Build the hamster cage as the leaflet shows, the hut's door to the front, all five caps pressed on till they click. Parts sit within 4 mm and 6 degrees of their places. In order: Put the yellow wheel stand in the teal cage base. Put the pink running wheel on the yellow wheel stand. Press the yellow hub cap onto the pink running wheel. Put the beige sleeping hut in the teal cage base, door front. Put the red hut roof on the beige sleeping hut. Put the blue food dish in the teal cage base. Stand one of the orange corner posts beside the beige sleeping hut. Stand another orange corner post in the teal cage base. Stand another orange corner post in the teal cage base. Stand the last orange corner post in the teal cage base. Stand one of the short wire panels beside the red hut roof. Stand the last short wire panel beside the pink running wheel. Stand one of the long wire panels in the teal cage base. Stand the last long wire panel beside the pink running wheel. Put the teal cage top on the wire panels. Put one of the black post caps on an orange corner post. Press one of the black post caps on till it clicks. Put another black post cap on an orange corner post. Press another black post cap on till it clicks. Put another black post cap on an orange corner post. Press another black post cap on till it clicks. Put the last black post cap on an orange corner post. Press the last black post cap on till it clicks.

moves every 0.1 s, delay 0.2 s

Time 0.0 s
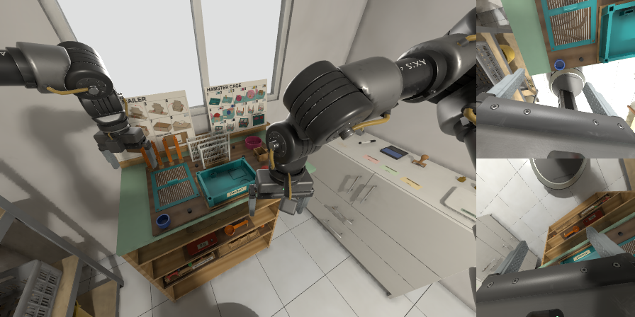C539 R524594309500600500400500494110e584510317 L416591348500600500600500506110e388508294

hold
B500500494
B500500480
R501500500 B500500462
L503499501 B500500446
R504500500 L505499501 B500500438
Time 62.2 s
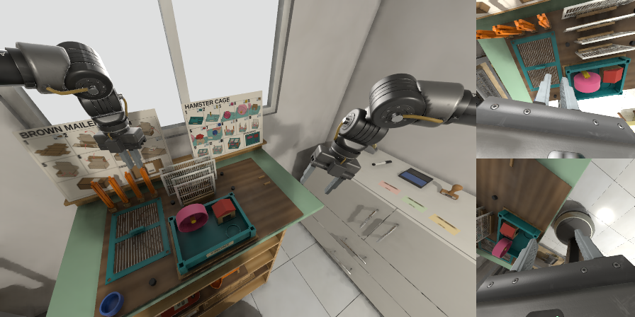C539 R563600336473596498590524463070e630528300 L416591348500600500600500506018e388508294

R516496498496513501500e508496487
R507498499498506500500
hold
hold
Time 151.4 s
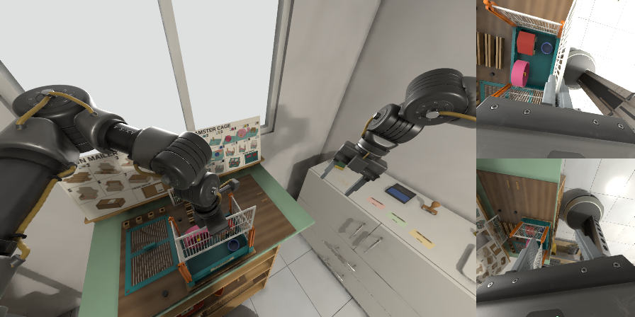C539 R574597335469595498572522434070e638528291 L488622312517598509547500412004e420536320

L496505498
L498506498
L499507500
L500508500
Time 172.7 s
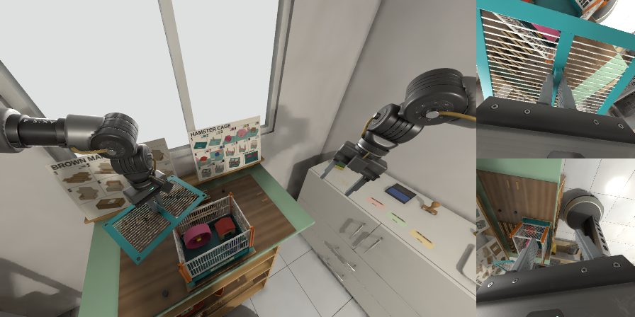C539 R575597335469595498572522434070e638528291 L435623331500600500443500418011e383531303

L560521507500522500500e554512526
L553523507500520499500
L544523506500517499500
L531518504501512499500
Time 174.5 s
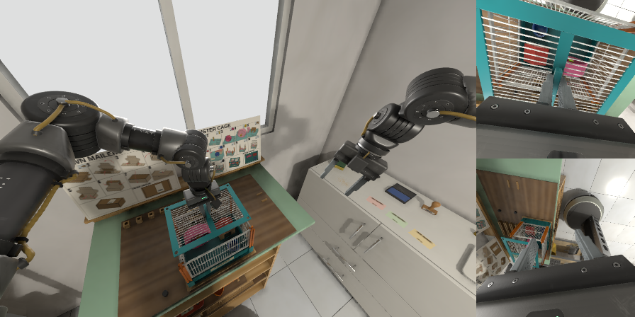C539 R575597335469595498572522434070e638528291 L471637335500600500412500453011e419539320

L505504491
L502503496
L500502499
L499502500
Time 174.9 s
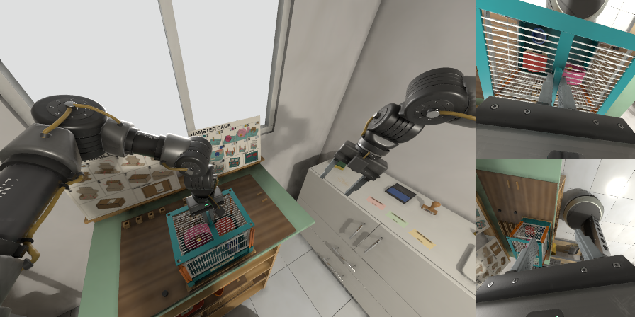C539 R575597335469595498572522434070e638528291 L473639330500600500412500453011e420541321

L500503500
L500504499
L500506499
L500508499
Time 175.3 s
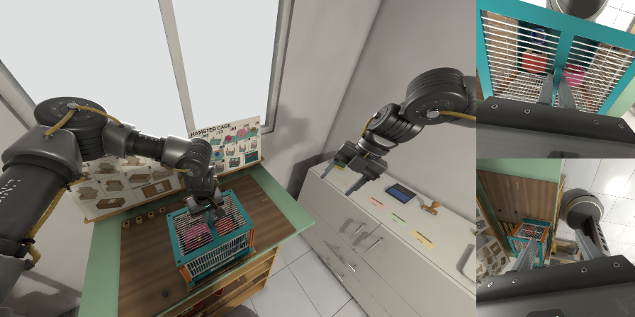C539 R575597335469595498572522434070e638528291 L474640330500600500412500453012e421542321

L499511500
L499513500
hold
hold
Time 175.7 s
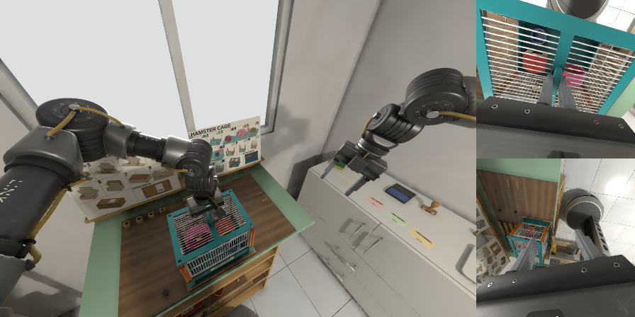C539 R575597335469595498572522434070e638528292 L474640331500600500412500453012e421542322

hold
hold
L499504499
L499498500
L498491502
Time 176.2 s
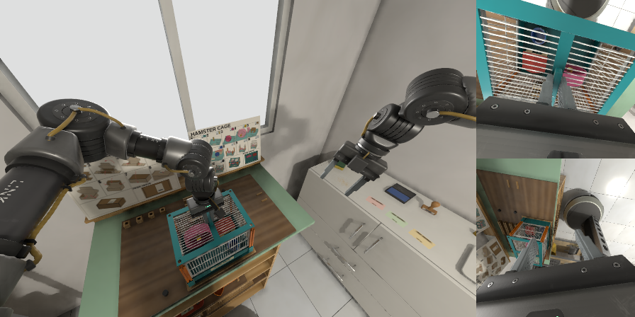C539 R575597335469595498572522434070e638528292 L473641331500600501412500453012e421543322

L497485505e498485497
L495486508
L493491511
L493496512
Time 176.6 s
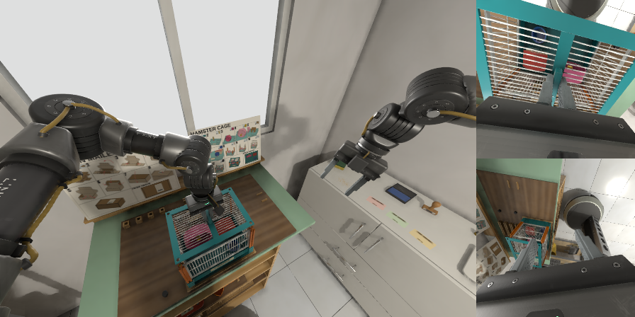C539 R575597335469595498572522434070e638528290 L473637331500600500412500453012e420540320

L494498512
L496499508
hold
hold
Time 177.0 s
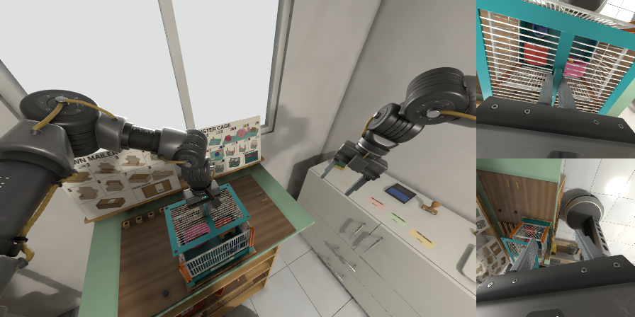C539 R575597335469595498572522434070e638528291 L470636336500600500412500453011e419538320

hold
hold
hold
L504504493
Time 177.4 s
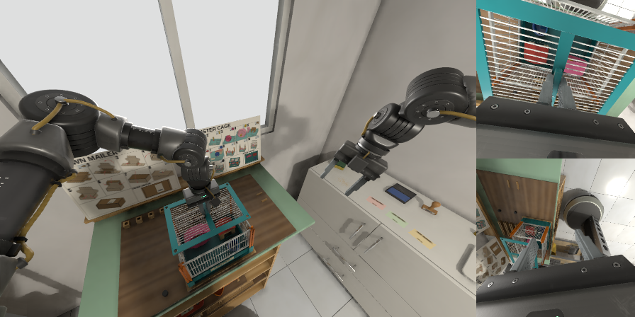C539 R575597335469595498572522434070e638528291 L470636336500600500412500453011e418538320

L508507486
L509508483
L507506486
L504504491
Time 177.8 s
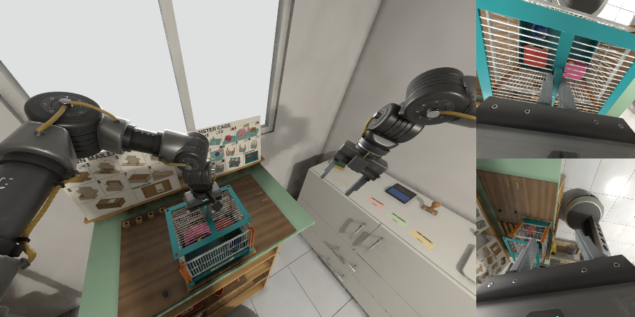C539 R575597335469595498572522434070e638528290 L472638333500600500412500453011e420539320

L502503495
L500503499
L500503500
L500503500
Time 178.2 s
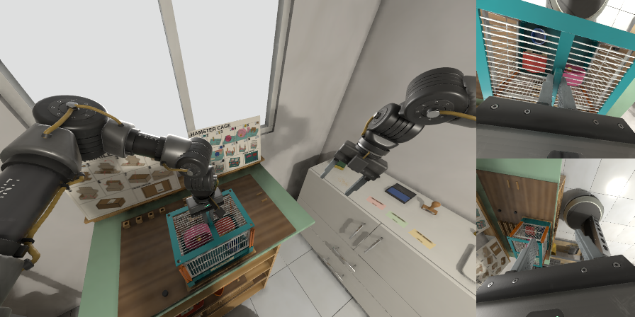C539 R575597335469595498572522434070e638528291 L473640330500600500412500453011e421541321

L500504499
L500505499
L500507499
L499510500
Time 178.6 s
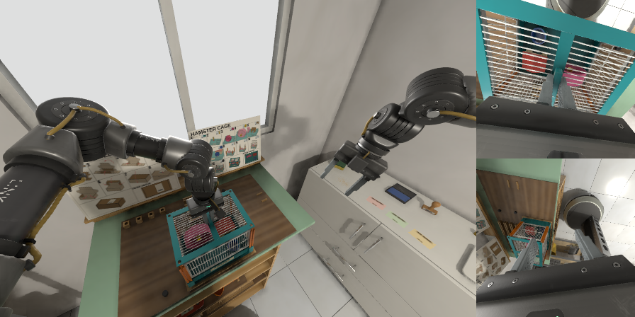C539 R575597335469595498572522434070e638528291 L474641330500600501412500453012e421542321

L499513500
hold
hold
hold
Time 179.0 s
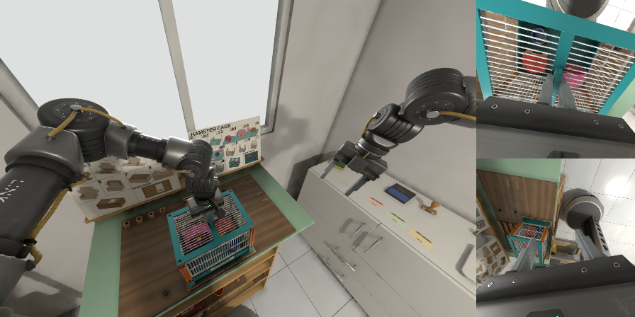C539 R575597335469595498572522434070e638528292 L474641331500600501412500453012e421542322

L499506499
L499500500
L498493502
L497487504
L495487508
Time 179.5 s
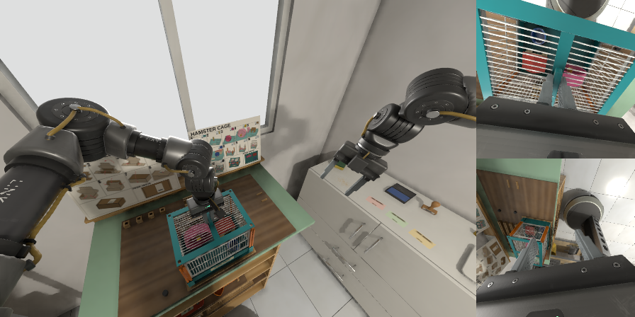C539 R575597335469595498572522434070e638528291 L473641330500600501412500453011e421542321

L493491512
L493496513
L494498512501500500500
L496499507
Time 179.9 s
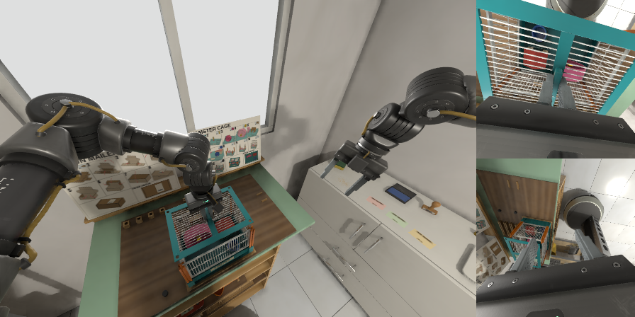C539 R575597335469595498572522434070e638528291 L472637333500600500412500453012e419539320

hold
hold
hold
hold
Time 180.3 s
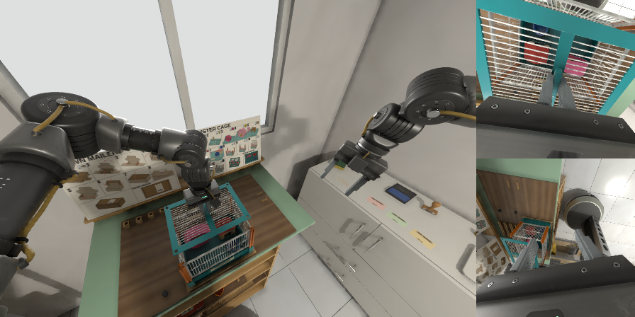C539 R575597335469595498572522434070e638528290 L470637336500600501412500453011e418539320

L504503493
L507506486
L509507483e507503502
L507505486e506500501
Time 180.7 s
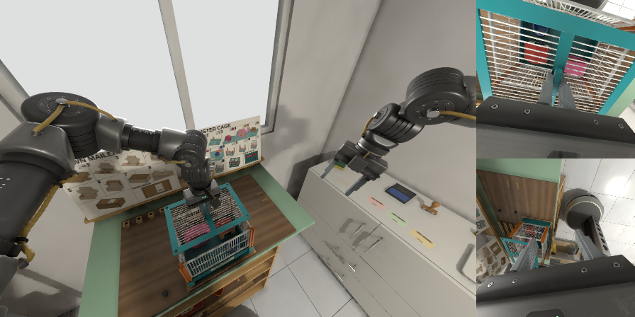C539 R575597335469595498572522434070e638528291 L471637336500600501412500453011e418539320

L504503492
L502503496
L501502499
L500503500
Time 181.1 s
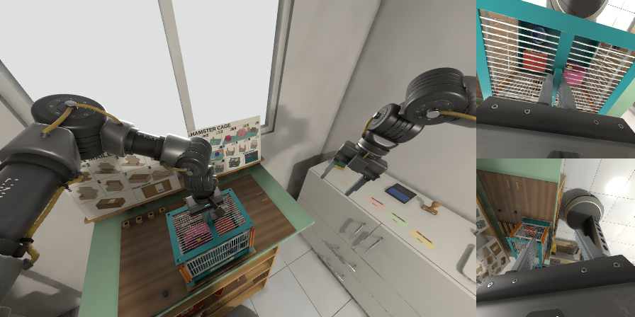C539 R575597335469595498572522434070e638528291 L473639330500600501412500453011e421540321

L499503500
L500504500
L500505499
L500508499
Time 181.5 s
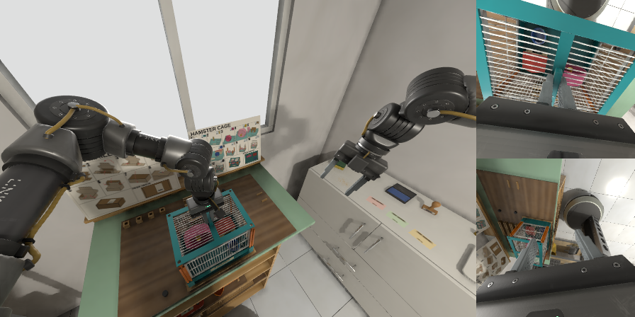C539 R575597335469595498572522434070e638528291 L474640330500600501412500453011e421541321

L500510500
L499513500
hold
hold
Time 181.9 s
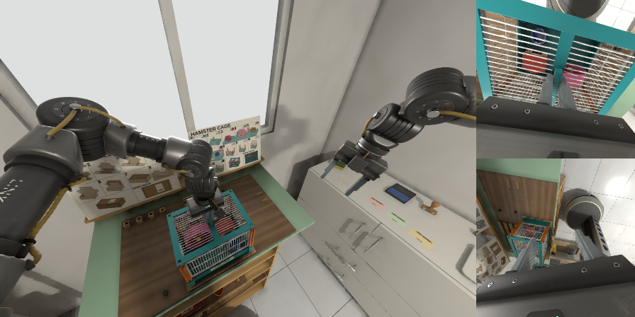C539 R575597335469595498572522434070e638528291 L474641331500600501412500453012e421542322

hold
L499507500
L499500500
L498493502
L497487505
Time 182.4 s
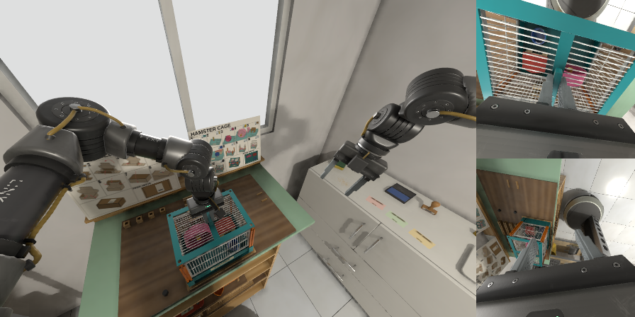C539 R575597335469595498572522434070e638528292 L473641331500600501412500453012e421542322

L495487509
L494492512
L493496512
L494498512
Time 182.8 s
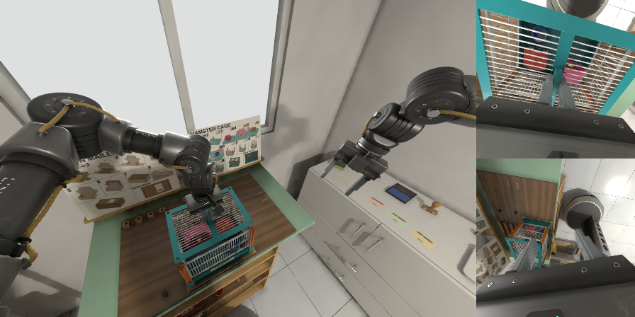C539 R575597335469595498572522434070e638528290 L473637332500600501412500453012e420539320

L496499507
hold
hold
hold
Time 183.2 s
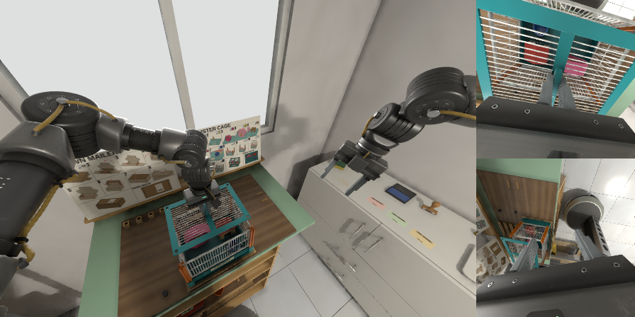C539 R575597335469595498572522434070e638528290 L470637336500600501412500453012e419539320

hold
L503501496
L506502492
L508503488
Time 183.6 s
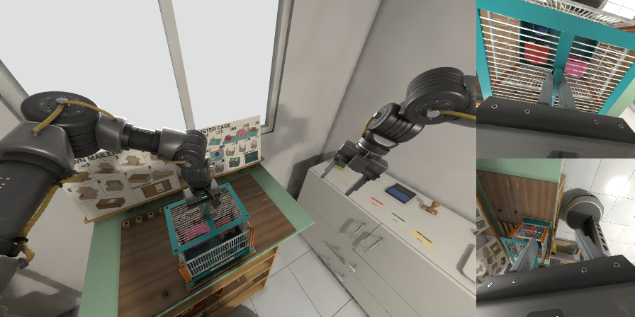C539 R575597335469595498572522434070e638528291 L470636336500600501412500453011e418539320

L507503488
L506504487
L505505489
L504504492
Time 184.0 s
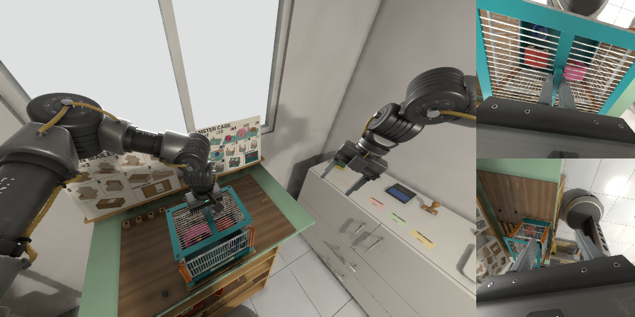C539 R575597335469595498572522434070e638528291 L473638333500600501412500453011e420540320

L502503497
L501502499
L500503499
L500504499
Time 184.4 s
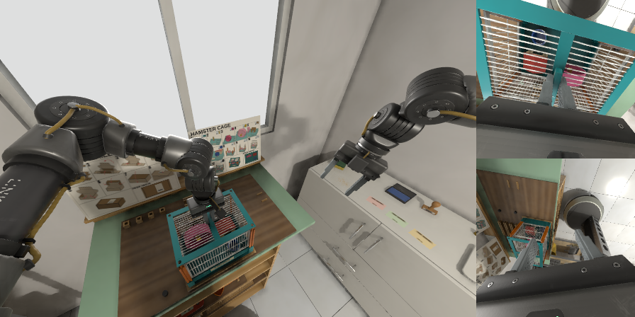C539 R575597335469595498572522434070e638528291 L474639330500600501412500453011e421541321

L500504499
L500505500
L500506500
L500507500
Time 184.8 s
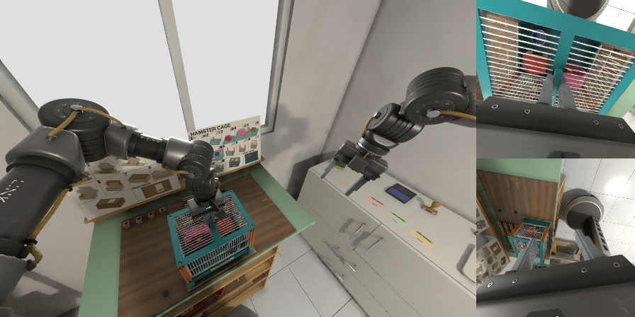C539 R575597335469595498572522434070e638528291 L474641329500600501412500453011e421542321

L500506500
L500504500
hold
hold
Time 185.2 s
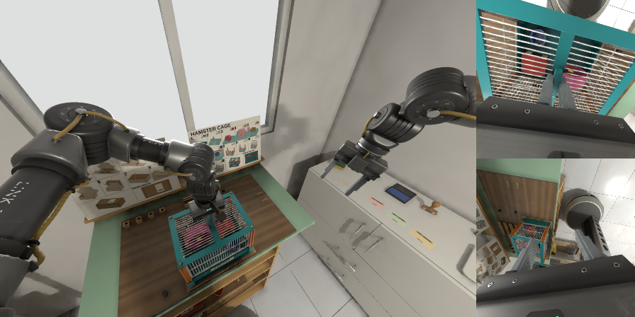C539 R575597335469595498572522434070e638528291 L474644329500600501412500453011e422545321

hold
L500500499500500500517
hold
hold
hold
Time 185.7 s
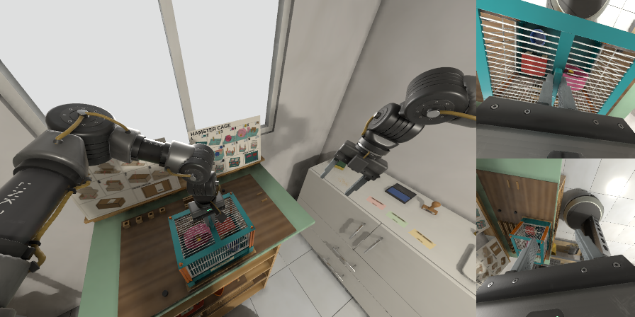C539 R575597335469595498572522434070e638528291 L474644330500600501412500453011e422545322

L499500500
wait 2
L500500500
hold
L500498500
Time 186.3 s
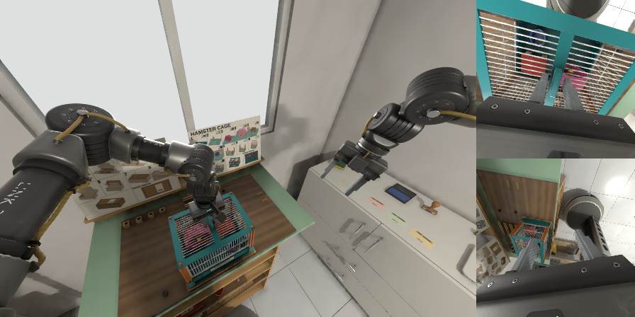C539 R575597335469595498572522434070e638528291 L474644330500600501412500453028e422545322

L500490500e500491499
L499481500e498481497
L494472504500498499500
L486471508500495499507
L473478517499490498500
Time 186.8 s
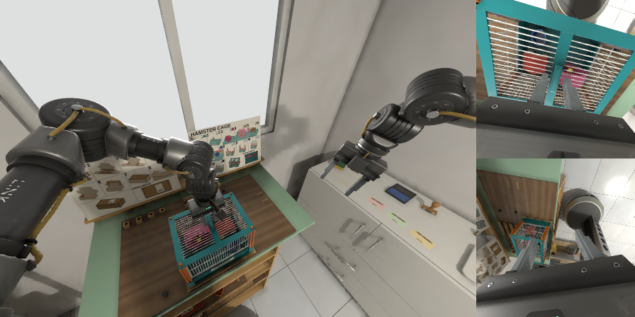C539 R575597335469595498572522434070e638528291 L474640330500600501412500453028e422542321

L462491524499486497500
L452503531499481496500
L449510533499479496500
L449517532498477495500
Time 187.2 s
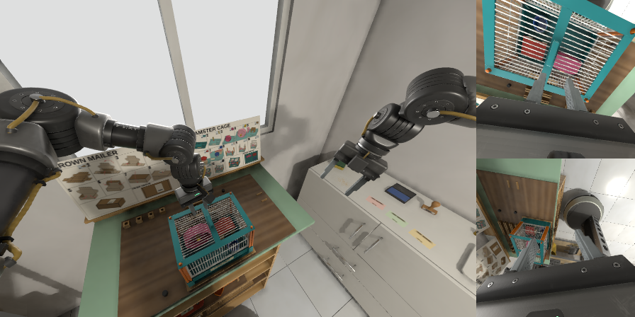C539 R574597335469595498572522434070e638528291 L463633337503600500420502441035e411537318

L452524530498477495500
L457533527498477496500e475527493
L462541525498477496500e482531495
L467549522498477496500e488536498
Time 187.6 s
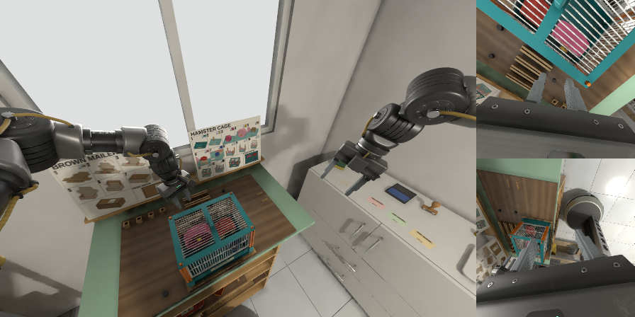C539 R575597335469595498572522434070e638528291 L444640349509600499441505419035e396544314

L473555518497477496500
L478558515497478496500
L481560512497479496500
L485555510498482496500
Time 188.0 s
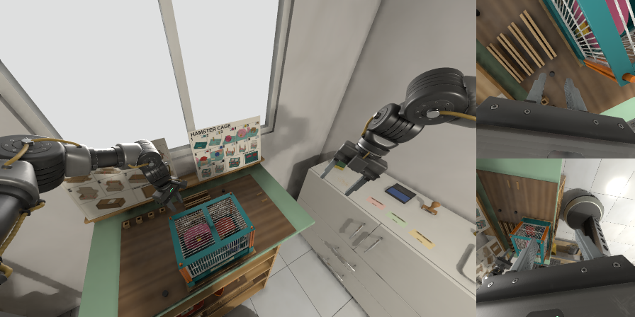C539 R575597335469595498572522434070e638528291 L432659356515599499469504405035e392557312

L488546509498485497500
L492533507498489498500
L495522504499493499500
L498510502
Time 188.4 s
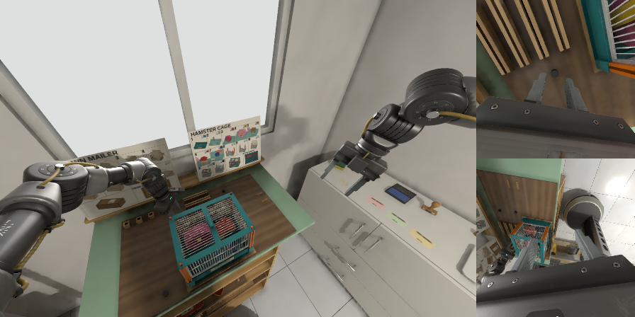C539 R575597335469595498572522434070e638528291 L426679360520598499491500400035e394574312

L500504501
hold
hold
L500500499500499500500
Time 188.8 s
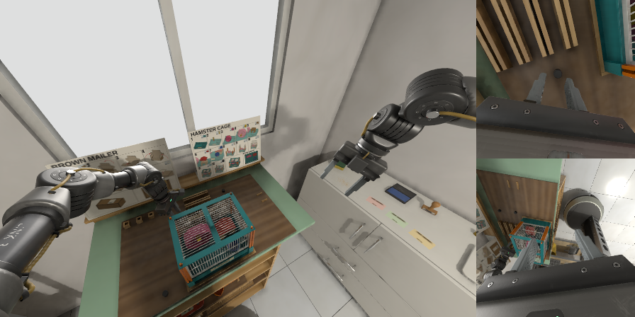C539 R575597335469595498572522434070e638528291 L425683361521598499495500400035e397579312

hold
hold
hold
L502504499
L503510497
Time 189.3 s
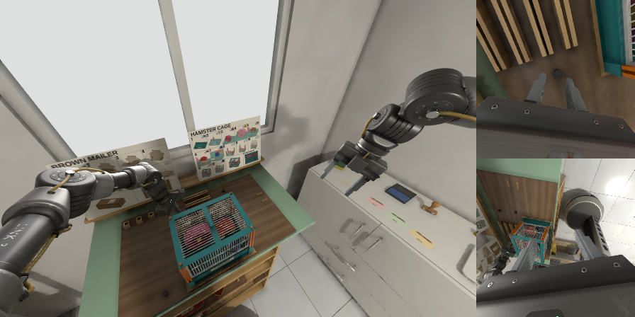C539 R575597335469595498572522434070e638528291 L425683361521598499496500400035e396579312

L504515497
L503516498
L502513499
L502510499
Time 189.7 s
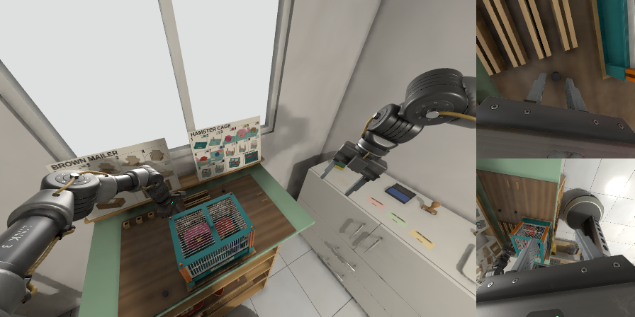C539 R575597335469595498572522434070e638528291 L426687360521598499496500400035e397582312

L501505500
hold
hold
L500500500500500500464
